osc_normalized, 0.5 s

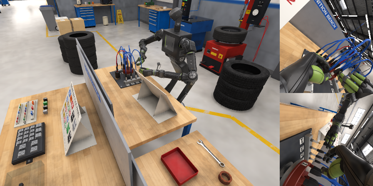R 456 -73 991, 91 13 -40, -15 99 -2, 18, tips 15 30 124, 24 63 125, 7 63 125, -10 40 66, -21 39 59. L 451 34 980, 13 -99 -4, -99 -13 3, 8, tips 15 -35 124, 23 -57 125, 6 -60 126, -10 -43 56, -22 -42 51. Base. Camera 1115 1296 1708, -37 -72 -59, -89 46 0

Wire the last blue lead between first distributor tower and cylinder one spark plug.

[0.000, -0.002, 0.000, 0.000, 0.000, 0.000, 0.62, 0.000, 0.000, 0.000, 0.000, 0.000, 0.000, 0.000, 0.000, 0.000, 0.000, 0.000, 0.000, 0.000, 0.000, 0.000, 0.013, -0.044, -0.035, -0.013, -0.010, -0.024, 1.00, 0.000, 0.000, 0.000, 0.000, 0.000, 0.000, 0.000, 0.000, 0.000, 0.000, 0.000, 0.000, 0.000, 0.000, 0.000, 0.000, 0.000, 0.000]
